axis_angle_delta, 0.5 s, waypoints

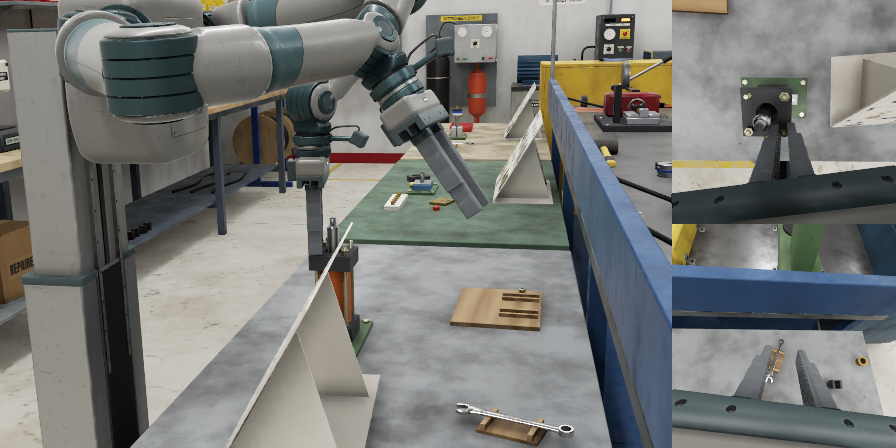R 654 -342 332, 57 -10 -82, -18 -98 0, 38. L 369 -53 188, 0 0 -100, 12 -99 0, 12. Base. Camera 676 -1419 561, -19 95 -23, 98 19 -3

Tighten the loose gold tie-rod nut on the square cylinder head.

right position: 0.0 0.0 0.0
left position: 0.0 0.1 0.0; rotation: 0.00 0.00 -1.00 56.6; gripper: 0.0
base: 0.0 0.0 0.0
